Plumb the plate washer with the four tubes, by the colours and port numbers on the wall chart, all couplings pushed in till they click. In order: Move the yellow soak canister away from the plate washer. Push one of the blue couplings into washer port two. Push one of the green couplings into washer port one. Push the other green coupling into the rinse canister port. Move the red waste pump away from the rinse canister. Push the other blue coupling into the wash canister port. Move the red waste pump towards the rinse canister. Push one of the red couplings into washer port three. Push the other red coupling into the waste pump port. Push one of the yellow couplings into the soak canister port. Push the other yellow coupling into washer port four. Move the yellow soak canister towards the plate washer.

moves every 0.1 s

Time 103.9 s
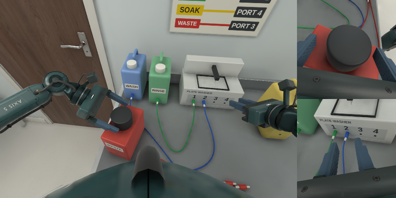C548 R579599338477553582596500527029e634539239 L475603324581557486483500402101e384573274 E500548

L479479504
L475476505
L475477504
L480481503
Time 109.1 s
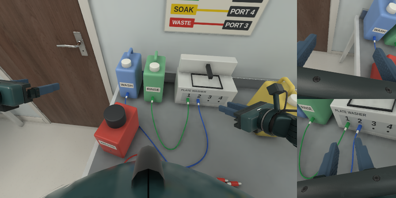C548 R567599333466553578592500540029e634540241 L414576336515553583598500482101e366529230 E500548

B490470497
B488468498
B487466497
B487465497
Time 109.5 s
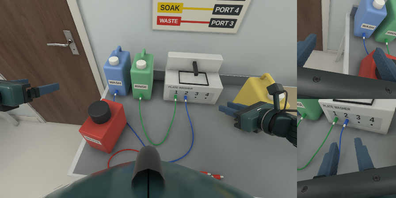C548 R567599333466553578592500540029e634540241 L413576336515553583598500482101e365529230 E500548

B487464497
B487464497
B487464497
B488466497
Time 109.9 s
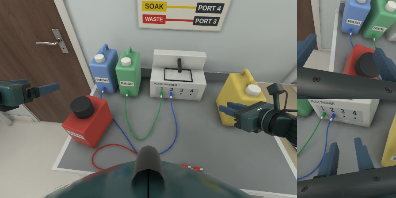C548 R567599333466553578592500540029e634540241 L413576336515553583598500482101e365529230 E500548

B489469497
B489472497
B490475498
B492479498
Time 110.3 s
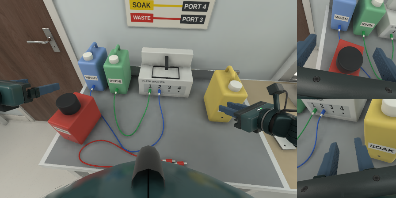C548 R567599333466553578592500540029e635540240 L413576336515553583598500482101e366529230 E500548

B494483499
B496488499
B498493499
hold
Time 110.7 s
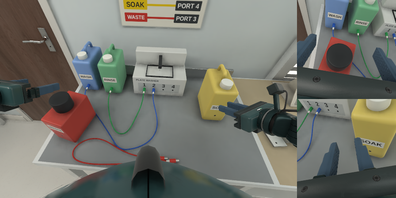C548 R567599333466553578592500540029e634540241 L413576336515553583598500482101e365529230 E500548

hold
L500501500500502500460
L502501498499505500460
L505503496499509500460
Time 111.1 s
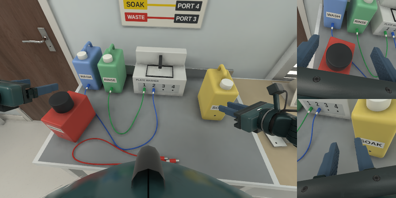C548 R567599333466553578592500540029e634540241 L414576336518554582598500479087e365528230 E500548

L507505493499512500460
L511509489499515500460
L515513485500517499460
L521517480502517498468
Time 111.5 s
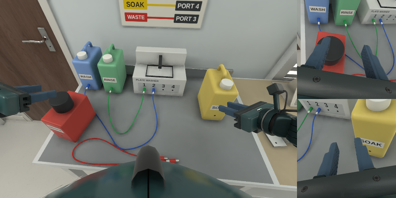C548 R567599333466553578592500540029e634540241 L419581331536555576591499458051e366522229 E500548

L525519476503515497500
L528520475504512496500
L529520475504510495500
L528517479504509495500
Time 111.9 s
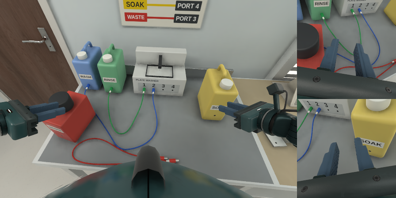C548 R567599333466553578592500540029e634540241 L430589321553548570581497441028e366526229 E500548

L523515484503506497500
L520512488502504497500
L519511488501504497500
Re501500500 L517512488501503498500e500521497
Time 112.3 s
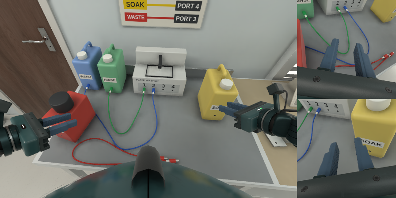C548 R567599333466553578592500540029e634540241 L440595315561543567575495434028e365535228 E500548

Re499500500 L517511490501503498500e501524496
L519510490501503498500e501523499
L519510490501504498500e501511509
L518510491501503498500e498500521
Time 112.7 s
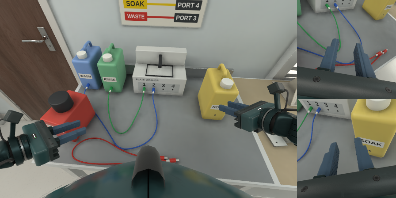C548 R567598333466553578592500540029e634540240 L448599311566539564571493430028e365543228 E500548

L521512491501503498500e497492536
L532518487500506498500e501493558
L542522484500508498500e506502571
L548522485500510499500e515517570
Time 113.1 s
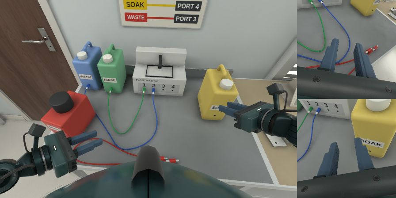C548 R567599333466553578592500540029e634540241 L461607305573536558565492424028e366542251 E500548

L549521487499512500500e519526557
L549521489499513501500e521530547
L548520491499514503500e525530541
L547519494499515505500e530522543
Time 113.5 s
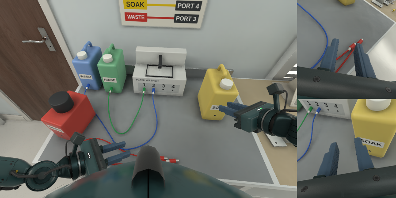C548 R567599333466553578592500540029e634540241 L483616301582538543549492413028e376554274 E500548

L544519496499516507500
L540518498499517508500
L535517499500517508500
L529516499501516508500
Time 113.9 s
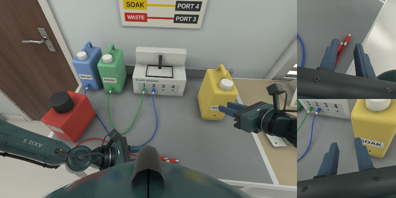C548 R567599333466553578592500540029e634540241 L499624300585546524530495405028e393557294 E500548

L524515499501515508500
L519513500502513507500
L514511500502510506500
L509508500501507504500
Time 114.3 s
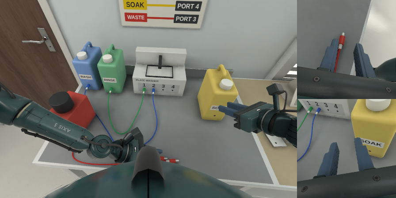C548 R567599333466553578592500540029e634540241 L509630300583555507509499400028e407553305 E500548

L505505500500504502500
L502502500
hold
hold
L504504501
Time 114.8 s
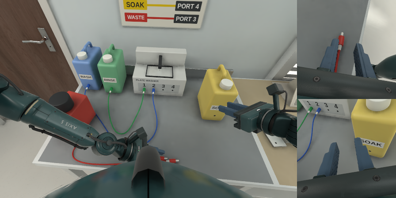C548 R567599333466553578592500540029e634540241 L511632300582557503504500400028e409553306 E500548

L509510503
L516517505
L519522506500499501500
L517522504
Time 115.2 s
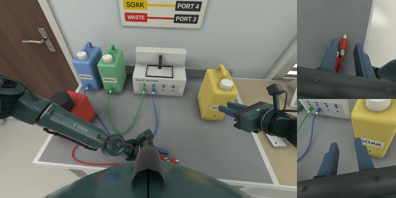C548 R567599333466553578592500540029e634540241 L518639302582558504505500400028e416559307 E500548

L513518503
L507512502
L502506501
L501502500
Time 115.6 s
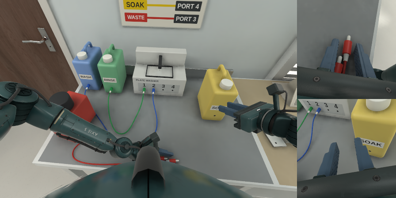C548 R567599333466553578592500540029e634540241 L521644303581558504505500400028e420564306 E500548

hold
hold
L500500500500500500472
hold
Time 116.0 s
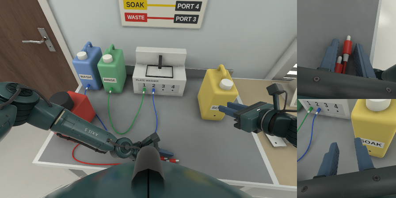C548 R567599333466553578592500540029e634540241 L521644303581558504505500400024e420564307 E500548

hold
hold
hold
L499497500
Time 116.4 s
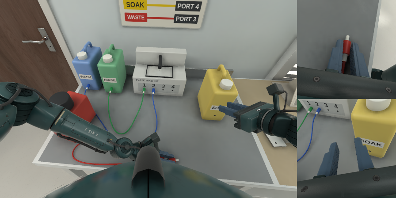C548 R567599333466553578592500540029e634540241 L521644303581558504505500400014e420565307 E500548

L499493501500499500500
L499488502501497499500
L500485503502494497500
L499486505503490496500
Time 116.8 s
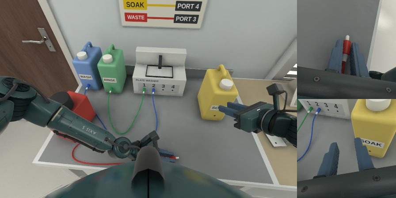C548 R567599333466553578592500540029e634540241 L521640304582556509510501400014e419561308 E500548

L499488508503486495500
L498490511504484494500
L497492513505483494500
L497493514504482495500e494519490
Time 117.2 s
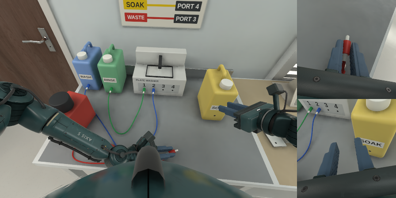C548 R567599333466553578592500540029e634540241 L520636307582549528529505404014e417565305 E500548

L497493516504482496500e495521489
L496492519504482496500e498517492
L495491522503482496500
L496490525501482497500
